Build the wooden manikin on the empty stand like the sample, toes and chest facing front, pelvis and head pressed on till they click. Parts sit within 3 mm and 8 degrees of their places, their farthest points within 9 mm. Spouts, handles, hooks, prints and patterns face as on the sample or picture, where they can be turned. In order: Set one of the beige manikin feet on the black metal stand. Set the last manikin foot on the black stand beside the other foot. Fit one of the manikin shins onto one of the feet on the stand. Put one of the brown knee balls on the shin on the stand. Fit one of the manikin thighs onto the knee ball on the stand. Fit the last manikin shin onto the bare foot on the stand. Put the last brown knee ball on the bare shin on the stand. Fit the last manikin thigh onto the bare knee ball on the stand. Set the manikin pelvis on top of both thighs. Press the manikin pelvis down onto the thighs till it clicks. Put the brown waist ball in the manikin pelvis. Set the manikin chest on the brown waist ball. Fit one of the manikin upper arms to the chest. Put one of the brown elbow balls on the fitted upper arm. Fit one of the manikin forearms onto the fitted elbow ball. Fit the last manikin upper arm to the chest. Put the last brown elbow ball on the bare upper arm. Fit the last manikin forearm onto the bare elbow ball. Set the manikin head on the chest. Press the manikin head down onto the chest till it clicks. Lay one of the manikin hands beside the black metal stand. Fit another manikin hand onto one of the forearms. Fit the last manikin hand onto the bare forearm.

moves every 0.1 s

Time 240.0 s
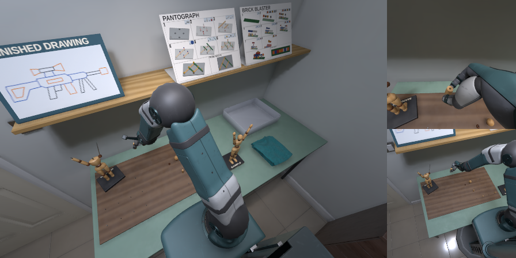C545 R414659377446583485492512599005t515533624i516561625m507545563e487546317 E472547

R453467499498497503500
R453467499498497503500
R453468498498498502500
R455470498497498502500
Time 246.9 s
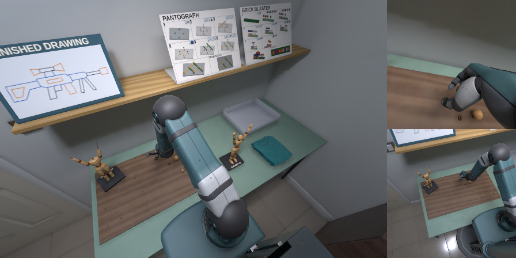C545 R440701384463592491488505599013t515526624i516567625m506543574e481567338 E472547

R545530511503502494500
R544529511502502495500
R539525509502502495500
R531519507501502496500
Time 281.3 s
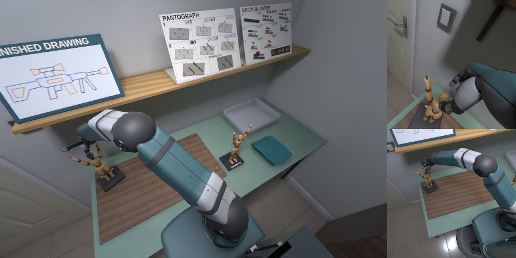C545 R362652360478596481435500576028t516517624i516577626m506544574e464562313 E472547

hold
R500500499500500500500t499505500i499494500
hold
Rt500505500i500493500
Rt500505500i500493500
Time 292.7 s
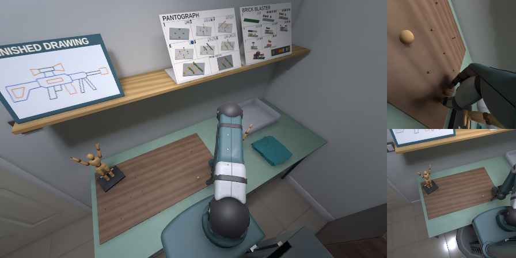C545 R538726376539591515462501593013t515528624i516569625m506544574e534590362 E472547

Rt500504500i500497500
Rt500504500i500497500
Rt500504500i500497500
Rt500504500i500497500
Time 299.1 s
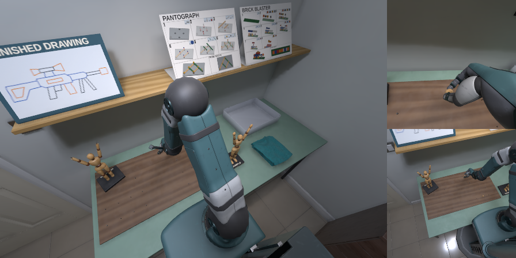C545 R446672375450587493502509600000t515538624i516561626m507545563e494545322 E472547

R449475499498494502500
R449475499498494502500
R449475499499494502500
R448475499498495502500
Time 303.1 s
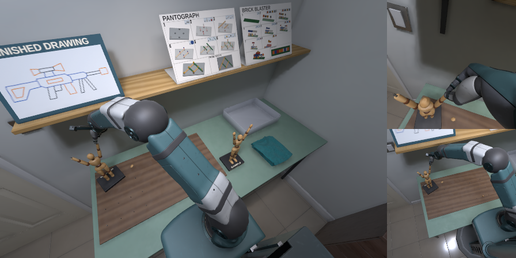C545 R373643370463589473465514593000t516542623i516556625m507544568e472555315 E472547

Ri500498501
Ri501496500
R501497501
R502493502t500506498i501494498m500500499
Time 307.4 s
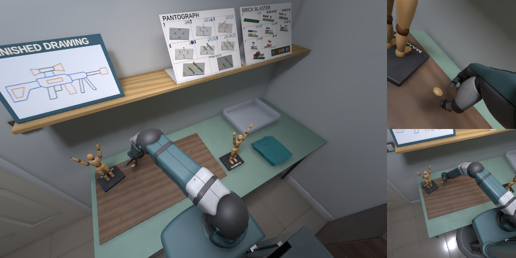C545 R395722387495600493433502574020t515523624i515572626m506544574e460600336 E472547

hold
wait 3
R497503497500499500500
R493508493500498500500
R491511491
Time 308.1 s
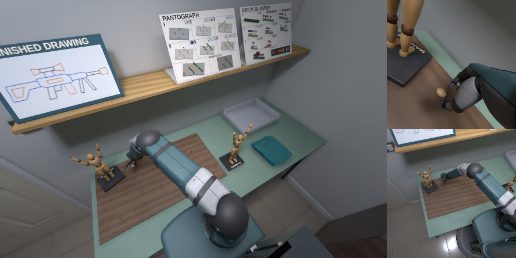C545 R393724385495600493432502573020t515523624i515572626m506544574e459601336 E472547

R493512493500498500500
R496508496
hold
hold
R499500499i500499500
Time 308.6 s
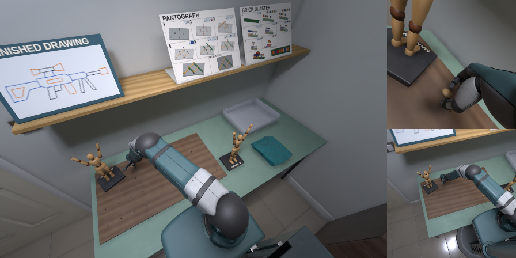C545 R391727383495600493431502572019t515523624i515572626m506544574e458605335 E472547

R498500499
hold
hold
hold
Rt500504500i500495500
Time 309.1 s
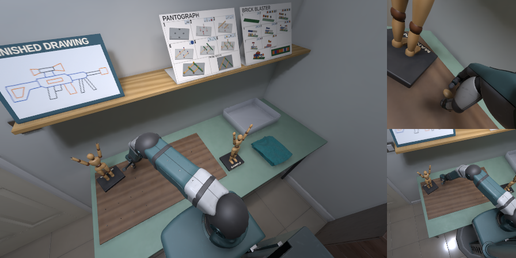C545 R391727383495600493431502572019t515523624i515571626m506544574e458605335 E472547

Ri500496500
Rt500504500i500495500
Rt500503500i500495500
Rt500503500i500495500
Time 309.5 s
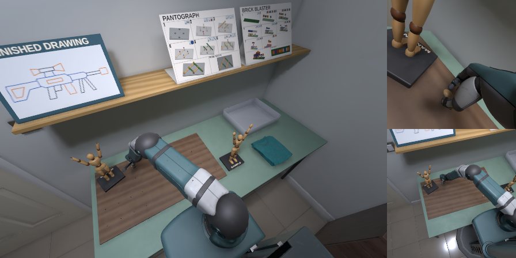C545 R391727383495600493431501572013t515527624i515568626m506544574e458605335 E472547

Rt500503501i500494500
Rt500503500i501494499
Rt500504500i501493500
Rt500505500i501494500
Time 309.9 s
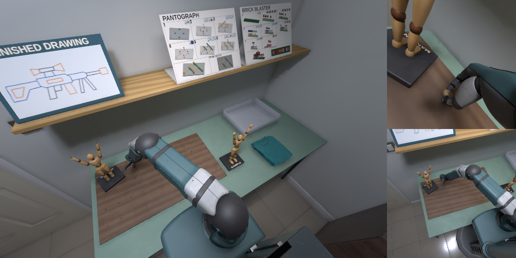C545 R391727383495600493431502572007t515531624i516561626m506544574e458605335 E472547

Rt500502499i500498499
Rt500502499i500498498m500500498
Ri500497498m500500497
hold
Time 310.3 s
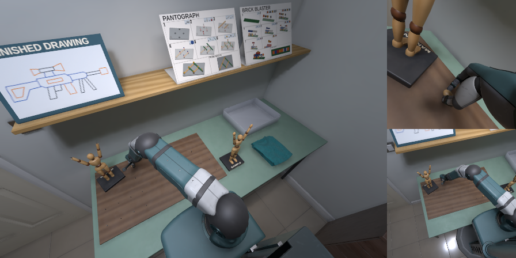C545 R391727383495600493431502572006t515531624i516560625m506544573e458605335 E472547

hold
hold
R500499500i500499500m500500499
R500498500
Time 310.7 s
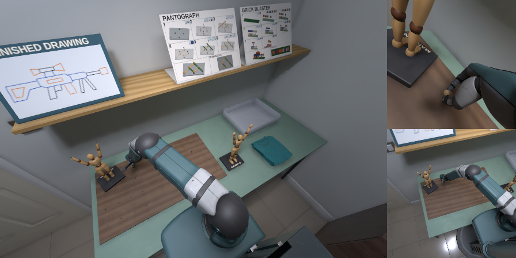C545 R391727383495600493431502572005t515531624i516559625m506544571e458605335 E472547

R500498500
R500498500t500502500
hold
R500499500
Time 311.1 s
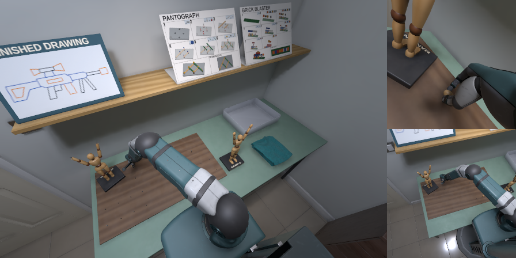C545 R391726383495600493431502572005t515531624i516559625m506544571e458604335 E472547

R500499500t500503499
Ri500498500
hold
hold
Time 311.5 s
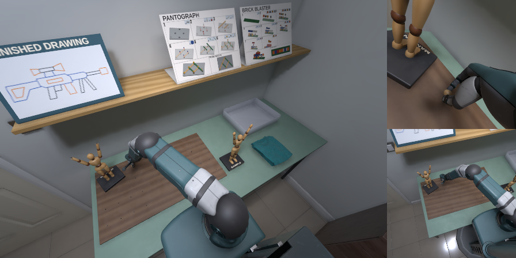C545 R391726383495600493431502572004t515532624i516560626m506544571e458604334 E472547

hold
hold
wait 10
R500489500500501501500
R500478499500502502500
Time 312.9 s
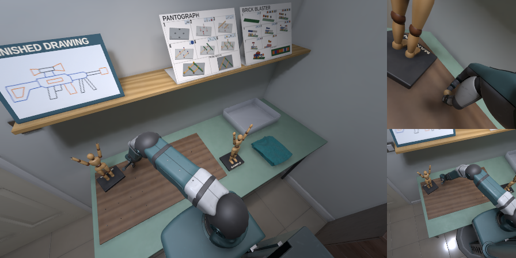C546 R391725383494600493431501572004t515532624i516559626m506544571e458602334 E472547

R500472498499505506500
R499472498499509510500
R498471498498511513500
R498471497498512514500
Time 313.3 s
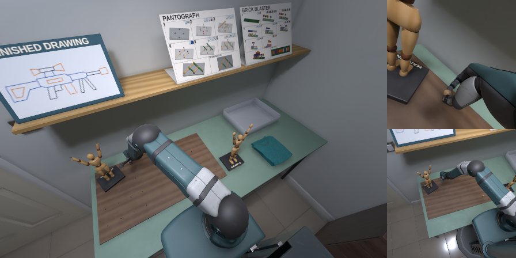C545 R390712382480598493440494580004t515532624i516559626m506544571e460592333 E472547

R498470497497512515500
R498470497497511516500
R498470497497511516500
R498471497497510516500
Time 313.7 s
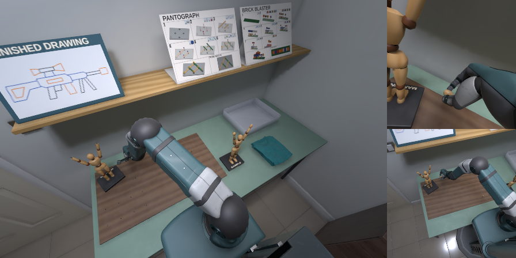C545 R388699381457590494457485589004t515532624i516559626m506544571e462583331 E472547

R498470497496509516500
R498471497496509516500
R498471497496508517500
R498471497495508517500
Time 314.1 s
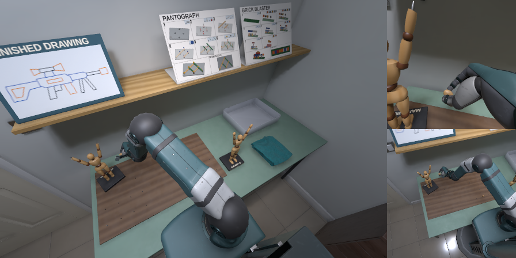C545 R386686380436577496473482595004t515532624i516559626m506544571e464576329 E472547

R497471497495507517500
R497472497495506517500
R497471497495506518500
R497472497494505518500
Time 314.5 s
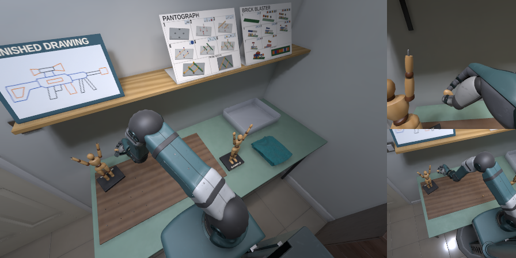C545 R385673379419558498487485598004t515532624i516559626m506544571e465571327 E472547

R497471497494505518500
R497472497494504518500
R496472497494503518500
R496472497493503518500
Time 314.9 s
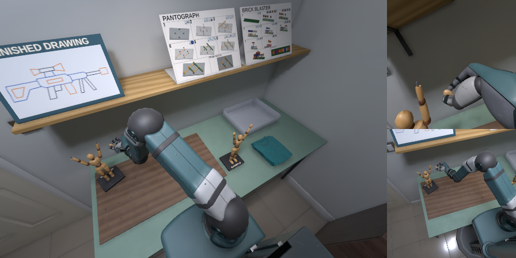C545 R383660378406535500496492600004t515532624i516559626m506544571e466569325 E472547

R496472497493502518500
R496472497494501519500
R496472498494501519500
R496472498493500518500
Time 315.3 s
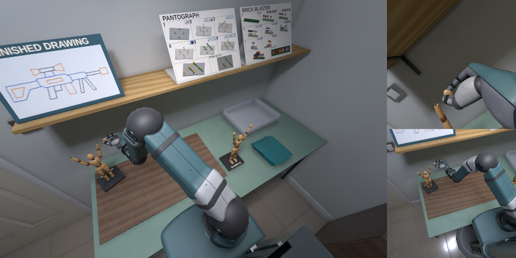C545 R381647377400508500500501600004t515532624i516559626m506544571e466567323 E472547

R496472498493499518500
R495472498493499518500
R495473498493498517500t500501500i500498499
R496475498493498516500t500502501i501496500m500500504
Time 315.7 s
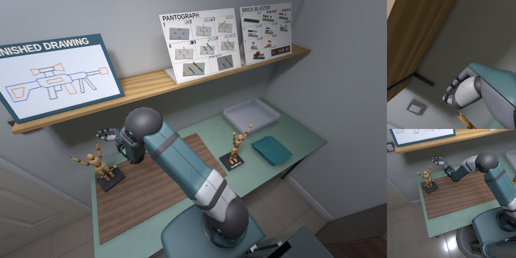C545 R379633376402482498496511599001t516534624i516557625m506544571e466566322 E472547

R497480498495498513500
R497485498496498510500t499503501i500497501
R498492499498499506500t499505500i500496500m500500501
Rt500505500
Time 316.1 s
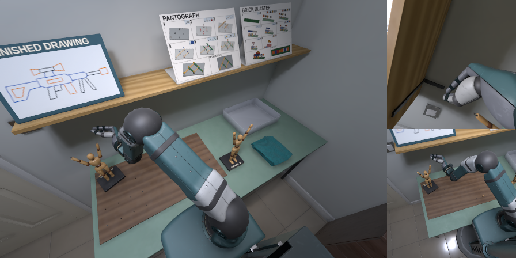C545 R378626375406467497491517598000t515537625i516553626m506544574e466566321 E472547

Rt500506500
Rt501503499i501496499m500500499
Rt501503499m500500498
R502502501501501498500t500500499i500498499
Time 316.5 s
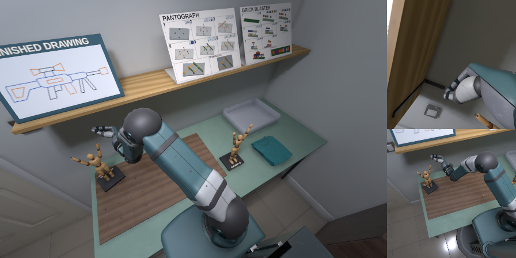C545 R378626375406467497491516598000t515540625i517552626m506544574e466566321 E472547

R504504503503502495500t500493500i499508501m500499500
R508507505505503491500t500486500i498520502m500500501
R512510506507504488500t500486500i498520501
R516512506508504486500i499515499m500500501
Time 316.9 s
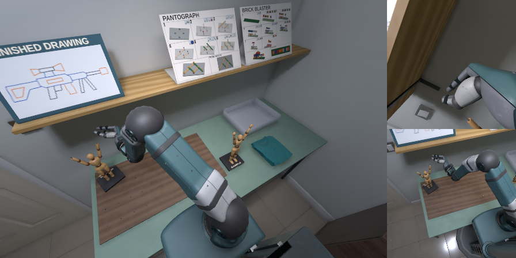C545 R381630377402479499497510599011t515528625i515564628m506544574e467564322 E472547

R518514505509504485500i500505497
R521516504509504484500
R523517502509504484500
R526518500509503484500i500501500
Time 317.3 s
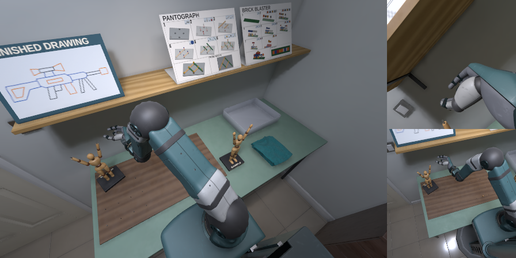C545 R388636379400499503503499600017t515524625i515569625m506543574e471561323 E472547

R529519498509503484500
R531520496509503483500
R533520495508502483500
R533521494507502483500
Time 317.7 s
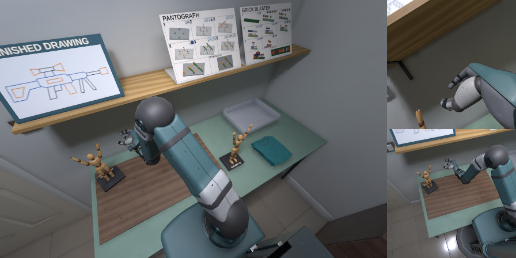C545 R403647377404525510505483598018t515523625i516570625m506543574e475559324 E472547

R533521494507502483500
R533522494508501483500
R534522494507501483500
R534522493506500482500
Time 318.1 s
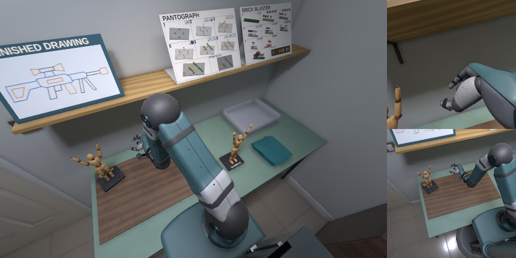C545 R418657375413547515501471596018t515523625i516570625m506543574e478557326 E472547

R534522494506500482500
R534522494506500482500
R534523494506499482500
R534523494506499482500
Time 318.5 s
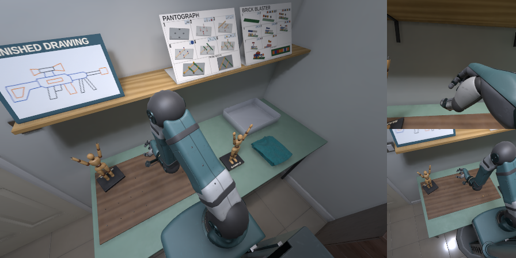C545 R433667372428566520492463593018t515523625i516570625m506543574e481557329 E472547

R534523494505499482500
R534524494504499482500
R535524495504498482500
R536524494504498482500
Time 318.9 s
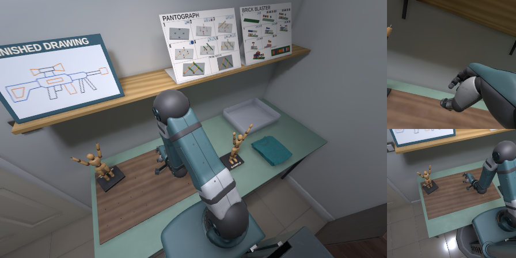C545 R448678370447581524480460590018t515523625i516570625m506543574e484560334 E472547

R536525494503498481500
R536525495502497481500
R536525495502497481500
R537526494502497482500
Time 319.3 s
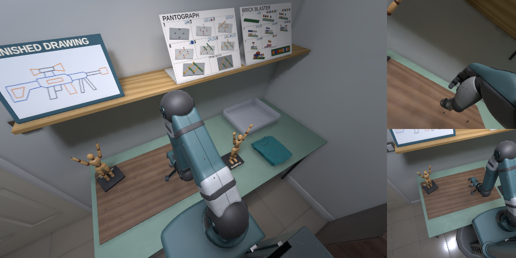C545 R462688368467591526468463587018t515523625i516570625m506543574e487564340 E472547

R538527494501497482500
R538527494500496481500
R539527495499496481500
R540528495498496481500
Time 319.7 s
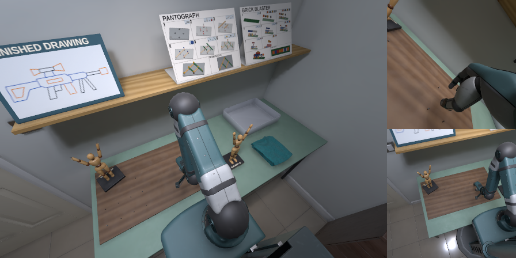C545 R481701365494596526453474584018t515523625i516570625m506543574e492571348 E472547

R541529494498496482500
R540528494497496483500
R539528495496496483500
R535524495496496486500
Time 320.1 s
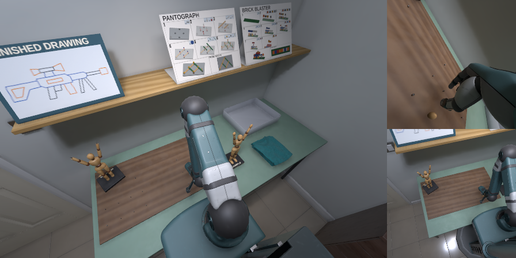C545 R498713362518596523443491582018t515523625i516570625m506543574e501580356 E472547

R528519496497497489500
R517511498498498493500
hold
R502500500
